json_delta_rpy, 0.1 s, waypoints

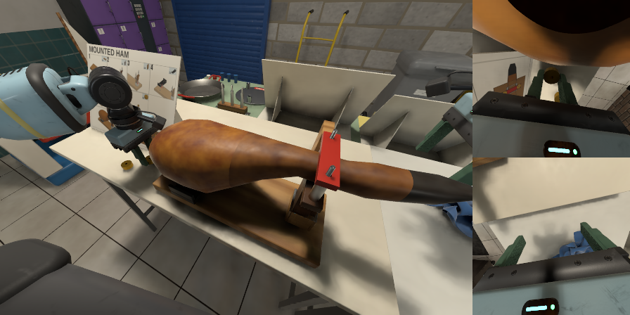R 530 -315 140, -1 0 -100, 98 -18 0, 110. L 489 362 34, 0 0 -100, -99 16 0, 28. Base. Head 14 45. Camera 220 20 374, 69 17 -70, 25 -97 0

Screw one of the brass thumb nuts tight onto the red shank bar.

{"right": {"position": {"x": 0.2, "y": 0.6, "z": 0.4}, "rotation": {"roll": -0.1, "pitch": -0.3, "yaw": 0.0}}, "left": {"position": {"x": 15.0, "y": 0.8, "z": 49.6}, "rotation": {"roll": 0.0, "pitch": -0.1, "yaw": 8.9}, "grip": 0.21}, "base": {"forward": 0.1, "left": 0.0, "turn_left": 0.0}, "head": {"pan": 0.5, "tilt": 0.1}}
